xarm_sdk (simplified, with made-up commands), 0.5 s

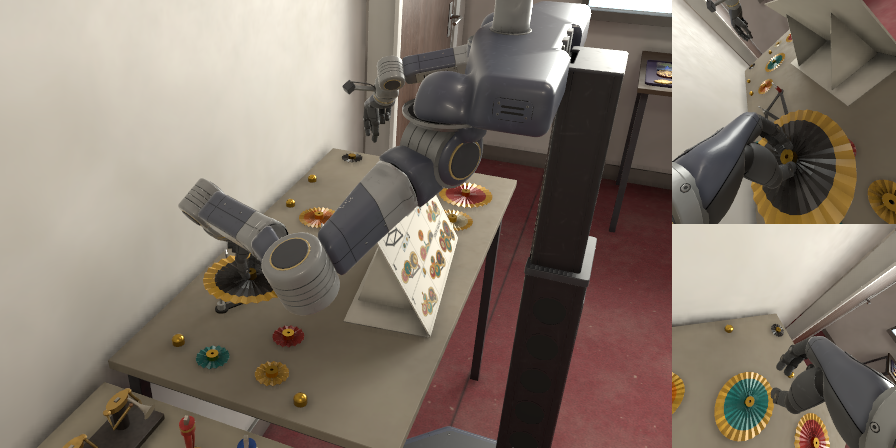R 446 -478 1004, 0 0 -100, 55 -84 0, 27, tips 15 26 124, 24 68 125, 6 68 125, -10 40 66, -21 39 59. L 458 193 965, -1 0 -100, -3 100 0, 16, tips 15 -29 124, 23 -60 125, 6 -62 125, -10 -43 56, -22 -42 51. Base. Camera -148 1169 1735, 34 -79 -50, -92 -39 0
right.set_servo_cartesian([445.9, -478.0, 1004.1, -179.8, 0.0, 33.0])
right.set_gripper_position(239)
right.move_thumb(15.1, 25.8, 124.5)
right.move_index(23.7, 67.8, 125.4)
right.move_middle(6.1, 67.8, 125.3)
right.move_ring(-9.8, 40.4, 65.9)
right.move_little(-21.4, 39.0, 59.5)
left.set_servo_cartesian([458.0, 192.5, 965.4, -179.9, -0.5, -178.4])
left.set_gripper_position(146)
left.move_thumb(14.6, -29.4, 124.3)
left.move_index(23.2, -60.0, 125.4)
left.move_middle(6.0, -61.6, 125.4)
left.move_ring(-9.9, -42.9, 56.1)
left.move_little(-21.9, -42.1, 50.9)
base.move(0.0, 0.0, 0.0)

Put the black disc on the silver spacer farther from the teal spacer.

right.set_servo_cartesian([445.8, -478.0, 1004.5, -179.8, -0.1, 33.0])
right.set_gripper_position(242)
right.move_thumb(15.3, 25.9, 124.5)
right.move_index(23.7, 67.6, 125.4)
right.move_middle(6.0, 67.1, 125.3)
right.move_ring(-9.9, 40.4, 65.1)
right.move_little(-20.8, 39.2, 58.9)
left.set_servo_cartesian([504.9, 110.9, 982.7, -179.7, 0.0, -156.8])
left.set_gripper_position(18)
left.move_thumb(16.0, -42.9, 120.4)
left.move_index(22.0, -53.0, 123.2)
left.move_middle(5.8, -54.5, 122.7)
left.move_ring(-10.0, -43.1, 56.1)
left.move_little(-21.3, -41.3, 51.6)
base.move(-0.1, 0.1, 0.0)
